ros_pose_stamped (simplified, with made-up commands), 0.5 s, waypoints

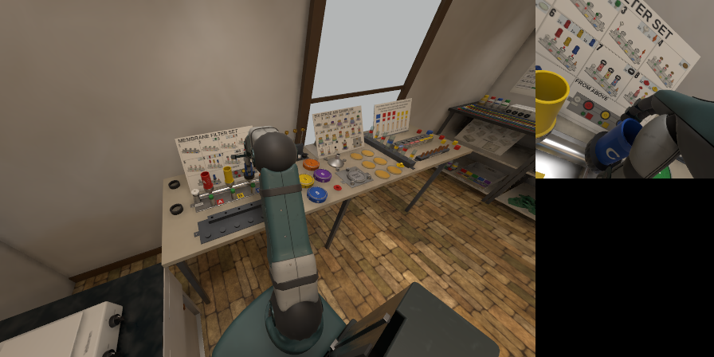R 659 -261 136, 2 4 -100, 88 -48 0, 75, tips 15 2 124, 24 92 125, 7 91 126. Base. Head -38 41. Camera 7 121 709, 60 -47 -65, -62 -79 0
pose: {position: {x: 0.6592, y: -0.2614, z: 0.1355}, orientation: {x: -0.859, y: -0.512, z: -0.020, w: 0.010}}
gripper: {position: 0.0752}
thumb: {thumb_x: 0.0148, thumb_y: 0.0016, thumb_z: 0.1245}
index: {index_x: 0.0239, index_y: 0.0923, index_z: 0.1254}
middle: {middle_x: 0.0073, middle_y: 0.0914, middle_z: 0.1258}
base: {forward: 0.0000, left: 0.0000, turn_left: 0.000}
head: {pan: -0.664, tilt: 0.711}

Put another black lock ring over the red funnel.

pose: {position: {x: 0.6620, y: -0.2500, z: 0.2119}, orientation: {x: -0.856, y: -0.517, z: -0.016, w: 0.009}}
gripper: {position: 0.0738}
thumb: {thumb_x: 0.0149, thumb_y: 0.0017, thumb_z: 0.1245}
index: {index_x: 0.0238, index_y: 0.0910, index_z: 0.1254}
middle: {middle_x: 0.0072, middle_y: 0.0908, middle_z: 0.1258}
base: {forward: -0.0001, left: 0.0000, turn_left: 0.000}
